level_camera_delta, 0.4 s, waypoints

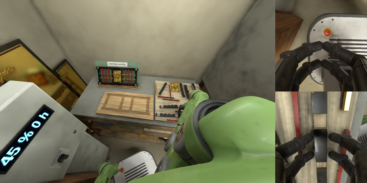R 359 691 320, -1 100 0, -7 0 -100, 26, tips 18 -21 146, 18 21 147, -18 21 146, -18 -21 147. L -194 1002 -19, 0 100 0, 92 0 38, 0, tips 18 9 146, 18 -4 146, -18 -6 146, -18 7 146. Base. Head -22 50. Camera 1494, 0 77 64, 100 0 0

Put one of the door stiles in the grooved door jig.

R500501499500500500478t500510498i500490497m500489498r500511497 L500500500t500497499i500504499m500504499r500497499 B500500500
